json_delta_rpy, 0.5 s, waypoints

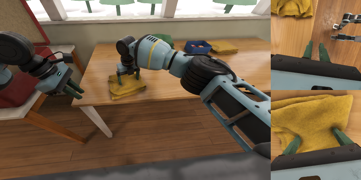R 625 -4 24, 0 0 -100, 32 -95 0, 101. L 469 207 112, 0 -34 -94, -100 1 0, 20. Base. Head -5 50. Camera 219 -7 413, 64 -6 -77, -9 -100 0

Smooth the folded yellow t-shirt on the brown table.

{"right": {"position": {"x": 5.9, "y": 0.4, "z": -0.6}, "rotation": {"roll": 0.0, "pitch": -0.2, "yaw": 13.9}, "grip": 0.89}, "left": {"position": {"x": 0.0, "y": -0.1, "z": 0.0}}}
